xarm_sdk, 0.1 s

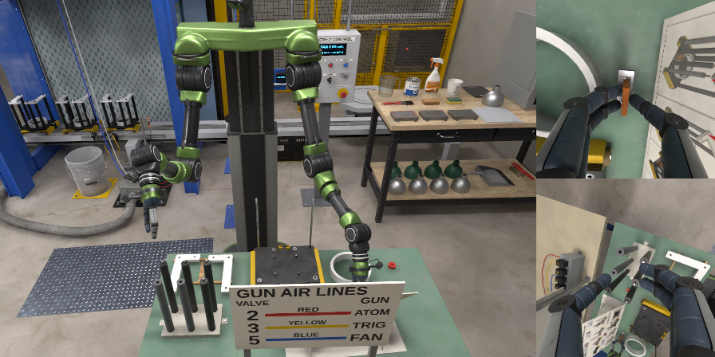R 674 -307 437, 34 -5 -94, -87 -39 -29, 38, tips 0 -28 145, 12 27 146, -12 27 146. L 613 411 51, 0 7 -100, 100 -1 0, 9, tips 0 13 146, 12 -13 147, -12 -13 147. Base. Camera 1552 48 1221, -83 1 -56, 3 100 -2
right.set_servo_cartesian([674.0, -306.7, 437.4, -162.8, -10.1, -68.9])
right.set_gripper_position(257)
right.move_thumb(0.0, -28.4, 145.4)
right.move_index(11.5, 26.9, 146.3)
right.move_middle(-11.5, 26.9, 146.3)
left.set_servo_cartesian([613.1, 410.9, 50.6, -180.0, -4.0, 89.2])
left.set_gripper_position(63)
left.move_thumb(0.0, 13.3, 145.8)
left.move_index(11.5, -13.1, 147.0)
left.move_middle(-11.5, -13.1, 147.0)
base.move(0.0, 0.0, 0.0)

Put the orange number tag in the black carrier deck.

right.set_servo_cartesian([673.9, -306.7, 437.5, -162.8, -10.2, -68.9])
right.set_gripper_position(255)
right.move_thumb(0.0, -28.5, 145.6)
right.move_index(11.5, 27.1, 146.4)
right.move_middle(-11.5, 27.1, 146.4)
left.set_servo_cartesian([613.0, 410.8, 50.9, -180.0, -4.0, 89.2])
left.set_gripper_position(0)
left.move_thumb(0.0, 7.4, 145.8)
left.move_index(11.5, -7.1, 147.0)
left.move_middle(-11.5, -7.1, 147.0)
